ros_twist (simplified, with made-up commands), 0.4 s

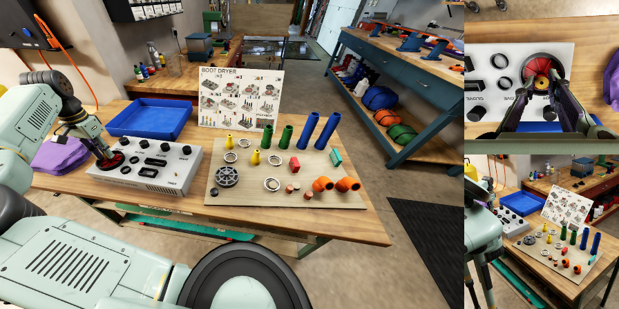R 557 536 110, 0 0 -100, 5 100 0, 23. Base. Camera 235 13 517, 69 11 -72, 16 -99 0

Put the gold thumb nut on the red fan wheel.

twist: {linear: {x: 0.001, y: 0.001, z: -0.008}, angular: {x: 0.01, y: -0.02, z: -1.42}}
gripper: {position: 0.021}
cmd_vel: {linear: {x: 0.000, y: 0.000}, angular: {z: 0.000}}
